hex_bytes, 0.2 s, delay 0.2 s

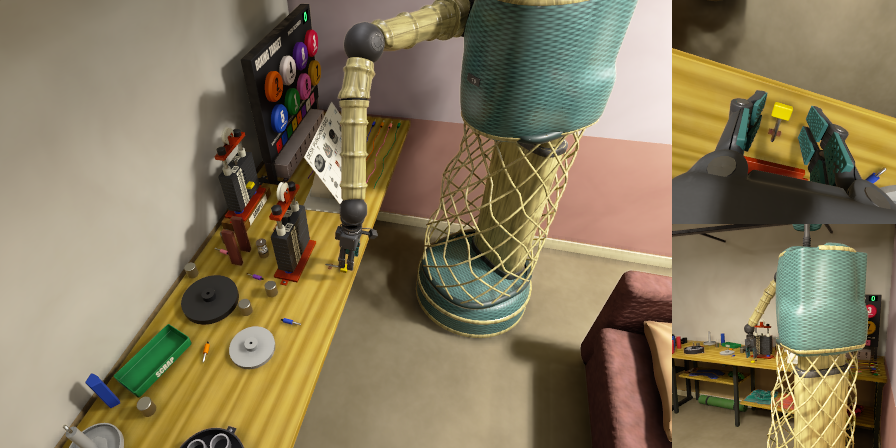R -31 1128 1013, -11 99 4, -30 1 -95, 54. Base. Camera 1194, -5 69 72, 100 7 0

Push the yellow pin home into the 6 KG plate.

80A80285D800800800841800800800
